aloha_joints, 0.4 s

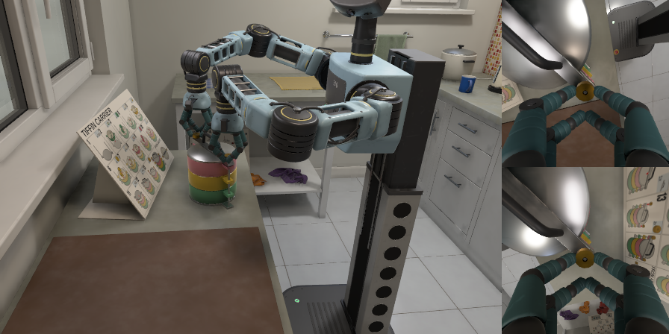R joints 110 22 -109 80 110 -82 67, 526 -87 176, 0 -1 -100, 98 -22 0, 20, tips 19 -18 130, 19 17 131, -19 6 127, -19 -5 127. L joints 91 39 -82 109 -87 98 -123, 432 111 176, 0 0 -100, -97 23 0, 20, tips 19 17 130, 19 -19 131, -19 -6 127, -19 6 127. Torso joints 709. Base. Camera 441 1114 636, -7 -90 -44, -100 6 2
[1.580, 0.674, -1.423, 1.902, -1.516, 1.712, -2.138, 0.18, 0.019, 0.017, 0.130, 0.019, -0.019, 0.131, -0.019, -0.006, 0.127, -0.019, 0.006, 0.127, 1.921, 0.384, -1.907, 1.402, 1.917, -1.439, 1.163, 0.18, 0.019, -0.018, 0.130, 0.019, 0.017, 0.131, -0.019, 0.006, 0.127, -0.019, -0.005, 0.127, 0.709, 0.000, 0.000, 0.000]

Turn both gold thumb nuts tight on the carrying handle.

[1.582, 0.686, -1.424, 1.935, -1.511, 1.707, -1.688, 0.24, 0.019, 0.021, 0.131, 0.019, -0.022, 0.131, -0.019, -0.009, 0.127, -0.019, 0.010, 0.127, 1.883, 0.371, -1.866, 1.351, 1.888, -1.467, 0.721, 0.23, 0.018, -0.022, 0.130, 0.019, 0.021, 0.131, -0.019, 0.010, 0.127, -0.019, -0.009, 0.127, 0.710, 0.000, 0.000, 0.000]
